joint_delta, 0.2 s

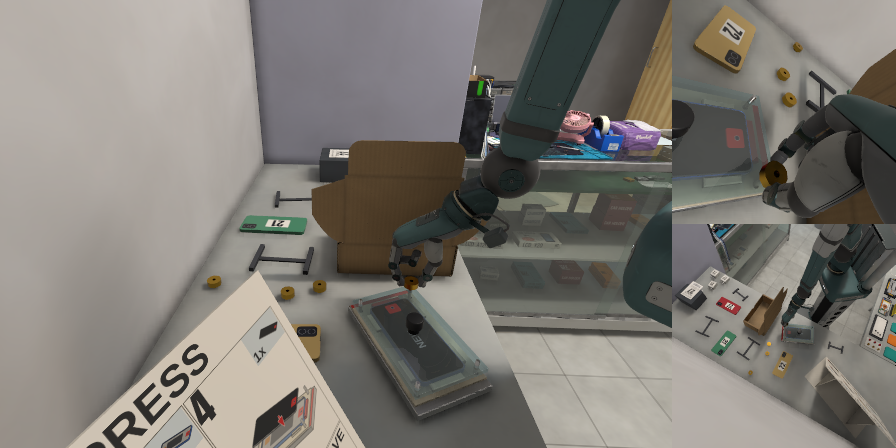R joints -33 33 139 -29 0, 398 240 57, 0 0 -100, 84 54 0, 9, tips 10 30 125, 19 63 125, 7 45 69. Torso joints 722. Base. Camera 78 664 452, 68 -55 -49, -62 -78 1

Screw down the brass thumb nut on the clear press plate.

R500500500500500491t506505498i497495499m500500499 B500500500
